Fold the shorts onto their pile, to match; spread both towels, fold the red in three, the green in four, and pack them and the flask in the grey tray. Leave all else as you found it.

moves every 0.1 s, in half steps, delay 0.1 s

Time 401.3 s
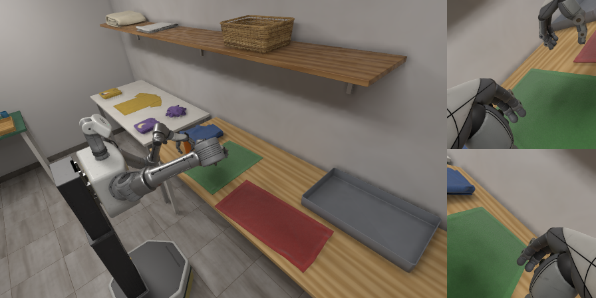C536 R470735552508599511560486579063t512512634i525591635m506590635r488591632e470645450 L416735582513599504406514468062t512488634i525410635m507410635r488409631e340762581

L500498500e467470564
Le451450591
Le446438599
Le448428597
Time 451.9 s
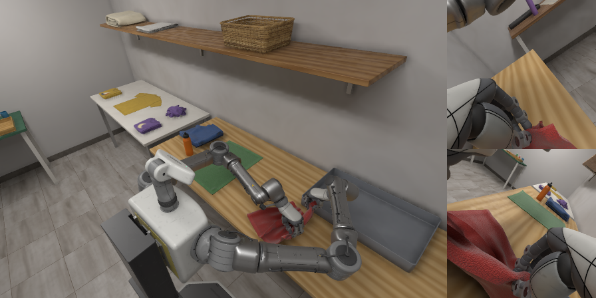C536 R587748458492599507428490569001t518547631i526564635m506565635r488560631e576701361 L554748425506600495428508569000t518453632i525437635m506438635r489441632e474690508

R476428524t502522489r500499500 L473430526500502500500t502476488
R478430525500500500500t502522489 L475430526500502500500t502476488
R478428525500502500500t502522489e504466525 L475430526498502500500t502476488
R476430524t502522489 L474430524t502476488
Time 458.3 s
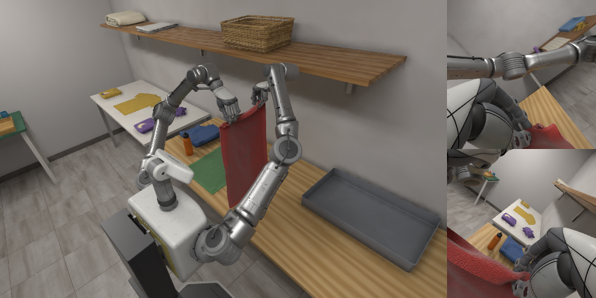C536 R530634522488598513436483575001t518547631i526564635m506565635r488559631e541636427 L493634492511598487436518575000t518453632i525437635m506438635r489442632e407641535

Rt502522489 Lt502476488
Rt502522489 Lt502476488
Rt502522489 Lt502476488
Rt502522489 Lt502476488
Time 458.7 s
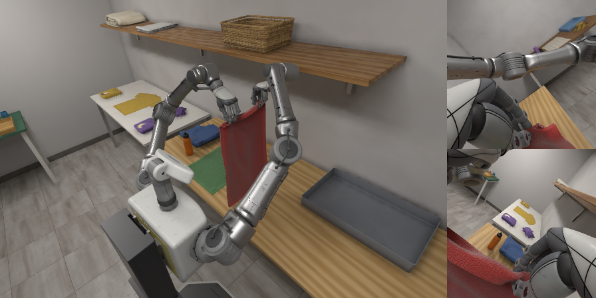C536 R530634522488598513436483575001t518547631i526564635m506565635r488559631e541636427 L493634492511598487436518575000t518453632i525437635m506438635r489442632e407641535

Rt502522489 Lt502476488
Rt502522489 Lt502476488
Rt502522489 Lt502476488
Rt502522489 Lt502476488
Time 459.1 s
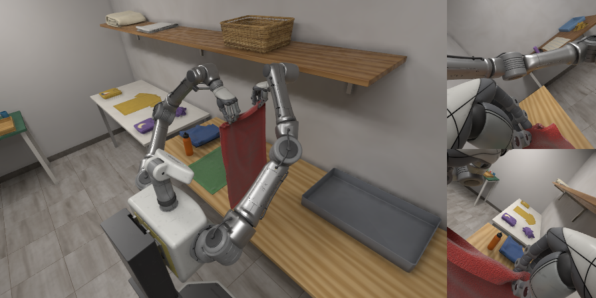C536 R530634522488598513436483575001t518547631i526564635m506565635r488559631e541636427 L493634492511598487436518575000t518453632i525437635m506438635r489442632e407641535

Rt502522489 Lt502476488
Rt502522489 Lt502476488
Rt502522489 Lt502476488
Rt502522489 Lt502476488
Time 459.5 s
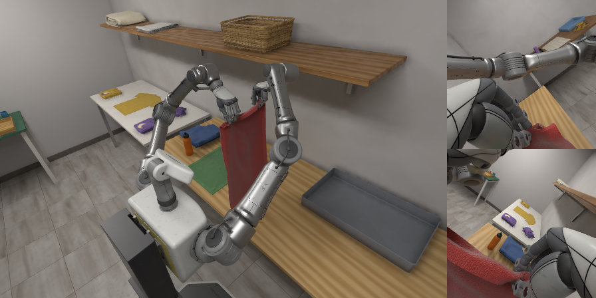C536 R530634522488598513436483575001t518547631i526564635m506565635r488559631e541636427 L493634492511598487436518575000t518453632i525437635m506438635r489442632e407641535

Rt502522489 Lt502476488
Rt502522489 Lt502476488
Rt502522489 Lt502476488
Rt502522489 Lt502476488
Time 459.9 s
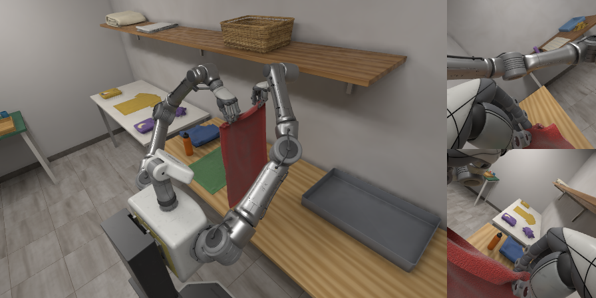C536 R530634522488598513436483575001t518547631i526564635m506565635r488559631e541636427 L493634492511598487436518575000t518453632i525437635m506438635r489442632e407641535

Rt502522489 Lt502476488
Rt502522489 Lt502476488
Rt502522489 Lt502476488
Rt502522489 Lt502476488
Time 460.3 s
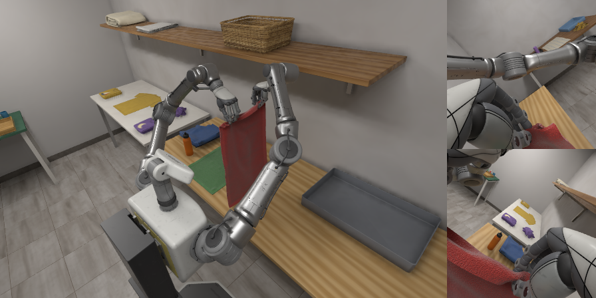C536 R530634522488598513436483575001t518547631i526564635m506565635r488559631e541636427 L493634492511598487436518575000t518453632i525437635m506438635r489442632e407641535

Rt502522489 Lt502476488
Rt502522489 Lt502476488
Rt502522489 Lt502476488
Rt502522489 Lt502476488
Rt502522489 Lt502476488
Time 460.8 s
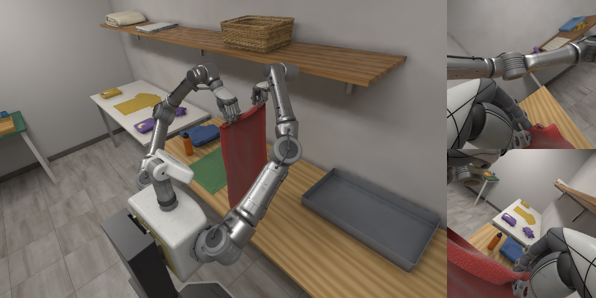C536 R530634522488598513436483575001t518547631i526564635m506565635r488559631e541636427 L493634492511598487436518575000t518453632i525437635m506438635r489442632e407641535

Rt502522489 Lt502476488
Rt502522489 Lt502476488
Rt502522489 Lt502476488
Rt502522489 Lt502476488
R499500494t502522489 L501500496t502476488
R501508492t502522489 L501508492t502476488
R506518489t502522489 L506518489t502476488
R511530484t502522489 L511528484t502476488
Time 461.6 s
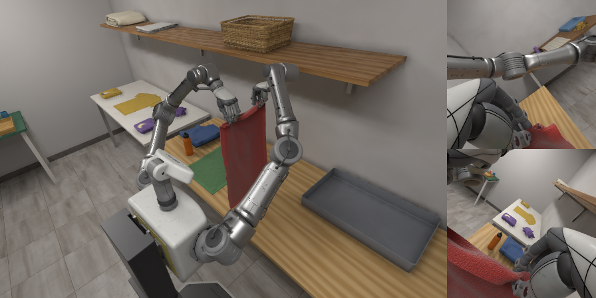C536 R530635522489598513436483575001t518547631i526564635m506565635r488559631e542636426 L493635491511598487436518575000t518453632i525437635m506438635r489442632e407641535

R516536478t502522489e538526478 L515534480t502476488
R518536475t502522489 L518536477t502476488
R519530471t502522489 L519532473t502476488
R519528469t502522489 L519526469t502476488
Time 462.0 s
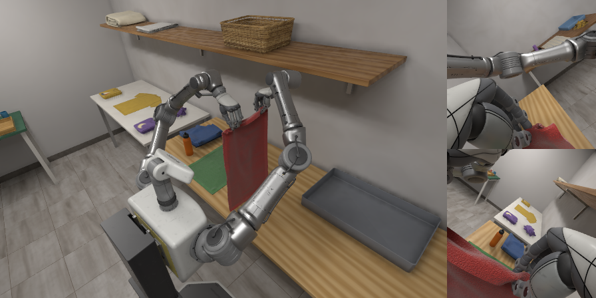C536 R533641519489599513436483575001t518547631i526564635m506565635r488559631e550641421 L496641488511598487436518575000t518453632i525437635m506438635r489442632e408644536

R522522467t502522489 L521522469t502476488
R526518466t502522489 L526520466t502476488
R528516464t502522489 L528518464t502476488
R528514462t502522489 L528514462t502476488e529498495
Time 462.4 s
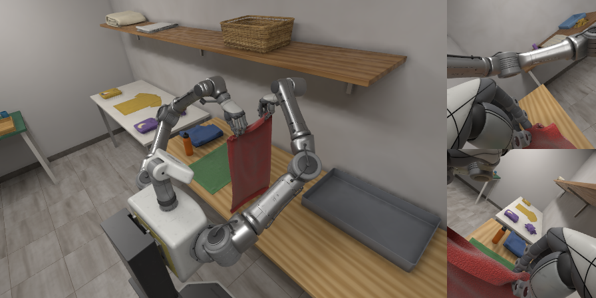C536 R537647513489598513436483575001t518547631i526564635m506565635r488559631e557646415 L501647483511598487436517575000t518453632i525437635m506438635r489442632e412646536

R528514462t502522489 L526512462t502476488e530496493
R526514464t502522489 L526514464t502476488e529500495
R526516466t502522489 L524516465t502476488e531504495
R523518469498500500500t502522489 L523520469t502476488e529504495
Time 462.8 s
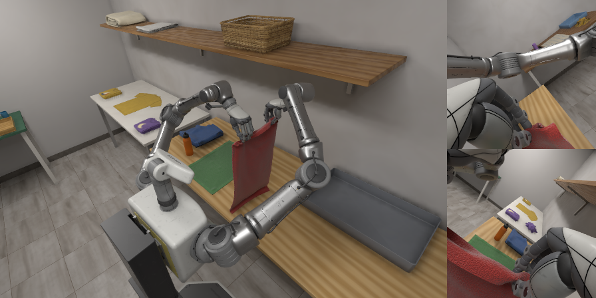C536 R543650506488598513436482575001t518547631i526564635m506565635r488559631e562650408 L507650476511598487436517575000t518453632i525437635m506438635r489442632e417645535

R521524471t502522489 L523522469t502476488
R519526471498500498500t502522489 L521526471502500500500t502476488
R521528471t502522489 L519528473t502476488
R521530473t502522489 L519530473t502476488
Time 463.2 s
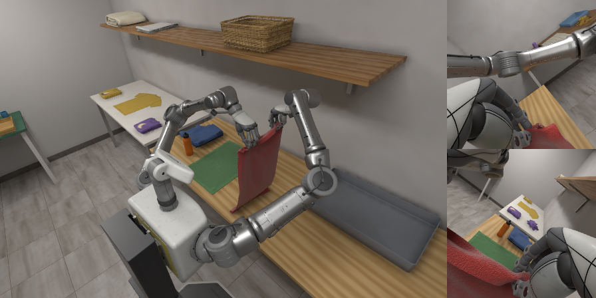C536 R548655500489599512436484575001t518547631i526564635m506565635r488559631e566654402 L512655470511599487436517575000t518453632i525437635m506438635r489442632e422645534

R518532475498500500500t502522489e514516478 L519532473502500500500t502476488
R516532474t502522489 L518534475t502476488
R518534475498500500500t502522489 L518534475t502476488
R518536475t502522489 L518534475500500500500t502476488
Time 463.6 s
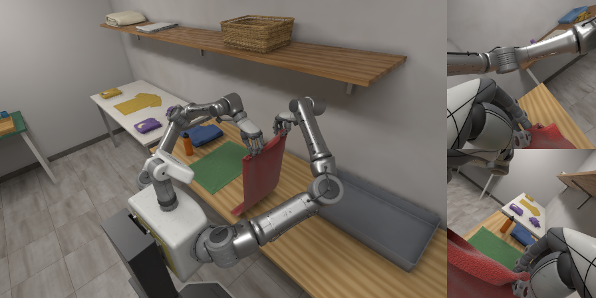C536 R553662495490599512436484575001t518547631i526564635m506565635r488559631e570658396 L516662465510599489436515575000t518453632i525437635m506438635r489442632e427647533

R518534475498500498500t502522489 L518534475t502476488
R516532474t502522489 L518534475502500502500t502476488
R518530475498500498500t502522489 L517532472t502476488
R518530475t502522489 L519530473502500500500t502476488e526502490
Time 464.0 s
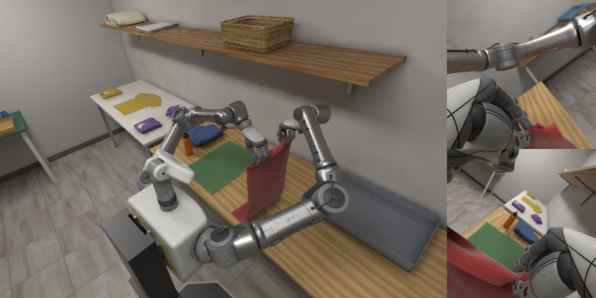C536 R557670490491599511436486575001t518547631i526564635m506565635r488559631e573662390 L521669460509599489436514575000t518453632i525437635m506438635r489442632e432649532

R518530475498500500500t502522489 L518532475t502476488e524506492
R516530474498500500500t502522489 L518530475t502476488
R518530475t502522489 L516530474502500500500t502476488
R518530475498500498500t502522489 L516530474t502476488
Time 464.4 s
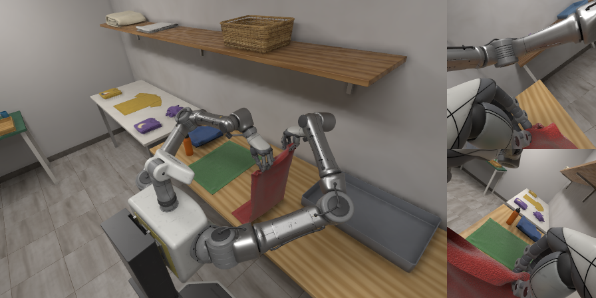C536 R561676485491599510436487575001t518547631i526564635m506565635r488559631e575666385 L525676454508599490436513575000t518453632i525437635m506438635r489442632e438650530

R518530475t502522489 L518530475t502476488
R516530474498500498500t502522489 L518532475t502476488
R518530475t502522489 L518532475502500500500t502476488
R516532476t502522489e505512483 L516532474t502476488
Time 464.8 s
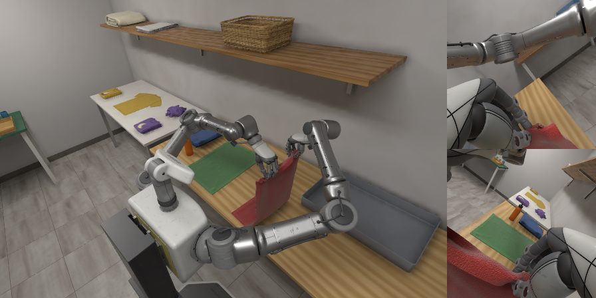C536 R566683480492599509436488576001t518547631i526564635m506565635r488559631e576670379 L530683449508599491436512576000t518453632i525437635m506438635r489442632e443652528

R518530477498500500500t502522489 L516530476t502476488
R513524480t502522489 L513524480500500500500t502476488
R508516485498500500500t502522489 L508516485t502476488
Rt502522489 L501508492t502476488
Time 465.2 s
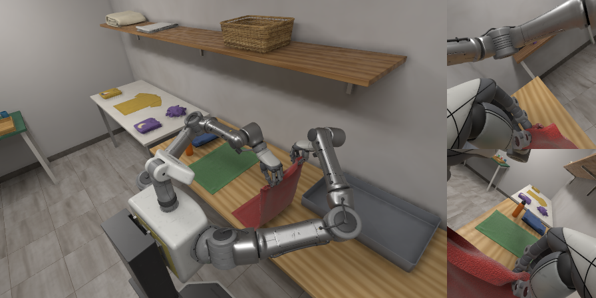C536 R570689475492599508436489576001t518547631i526564635m506565635r488559631e577673374 L534689445507599492436511576000t518453632i525437635m506438635r489442632e449654525

R496500497t502522489 Lt502476488
Rt502522489 Lt502476488
Rt502522489 Lt502476488
Rt502522489 Lt502476488
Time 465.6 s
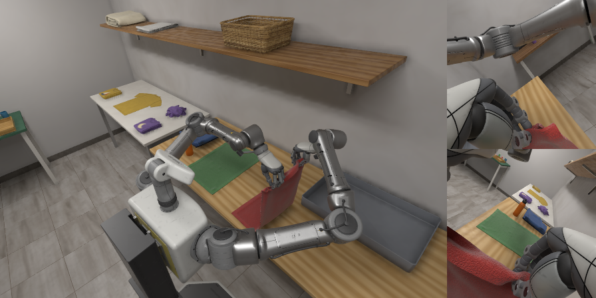C536 R570691474492599508435489576001t518547631i526564635m506565635r488559631e577673373 L534690444507599492436511576000t518453632i525437635m506438635r489442632e450655525

Rt502522489 L498498500t502476488
Rt502522489 Lt502476488
Rt502522489 Lt502476488
Rt502522489 Lt502476488
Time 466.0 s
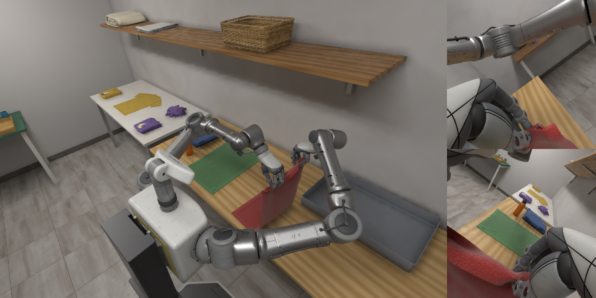C536 R571691474492599508436489576001t518547631i526564635m506565635r488559631e577673373 L534690444507599492436511576000t518453632i525437635m506438635r489442632e450655525

Rt502522489 Lt502476488
Rt502522489 Lt502476488
Rt502522489 Lt502476488
Rt502522489 Lt502476488
Rt502522489 Lt502476488
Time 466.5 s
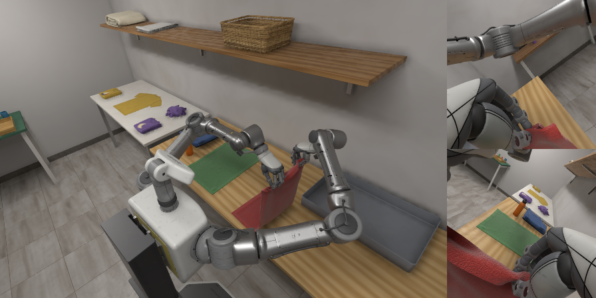C536 R570691474492599508435489576001t518547631i526564635m506565635r488559631e577673373 L534690444507599492436511576000t518453632i525437635m506438635r489442632e450655525

Rt502522489 Lt502476488
Rt502522489 Lt502476488
Rt502522489 Lt502476488
R496498501500500498500t502522489 L494498501t502476488
R489498506t502522489 L487498508t502476488
R480498511500502500500t502522489 L477496517500502500500t502476488
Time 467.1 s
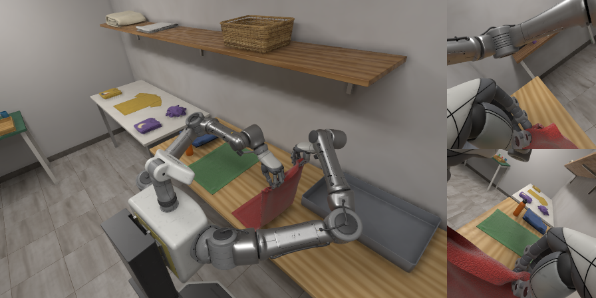C536 R571691474493599508435489576001t518547631i526564635m506565635r488559631e577673373 L534690444507599492436511576000t518453632i525437635m506438635r489442632e450655525

R473500518500504500500t502522489 L468496525500504500500t502476488e473502518
R468502523500506500500t502522489 L463496528500506500500t502476488
R468504525t502522489 L463498530500506500500t502476488
R468506525500504500500t502522489 L465500531t502476488
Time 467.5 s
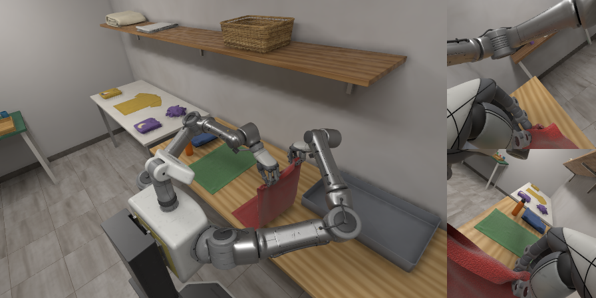C536 R566691478493599508437490577001t518547631i526564635m506565635r488559631e577673375 L529690448507599491437511577000t518453632i525437635m506438635r489442632e444655529

R472510526t502522489 L469502529502504502500t502476488
R473514526500504498500t502522489 L471506528t502476488
R476522524500502498500t502522489 L474518524t502476488
R476530524t502522489 L476528524t502476488
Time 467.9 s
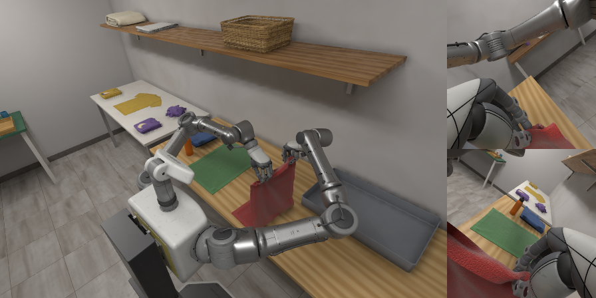C536 R561693483494599508439490579001t518547631i526564635m506565635r488559631e577674379 L523691454506599492440510579000t518453632i525437635m506438635r489442632e438657532

R476534524t502522489 L476536524502500502500t502476488
R476534524498500500500t502522489 L478538525t502476488
R476534524t502522489e496512526 L478536525t502476488
R478534525t502522489 L478534525502500500500t502476488
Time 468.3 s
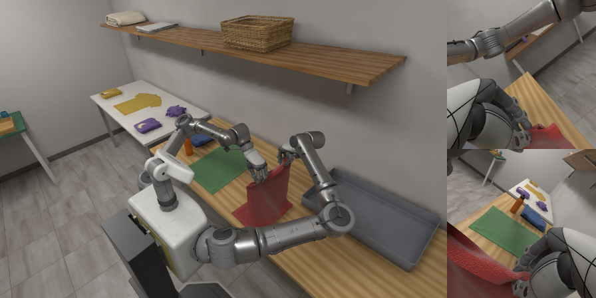C536 R556700488494600507439491579001t518547631i526564635m506565635r488559631e576678383 L519698460505600492439509579000t518453632i525437635m506438635r489442632e432662536

R478532525500500498500t502522489 L478532525t502476488e474516512
R478532525t502522489 L476532522t502476488
R478532523t502522489 L478532523t502476488
R478532523t502522489 L478532523t502476488
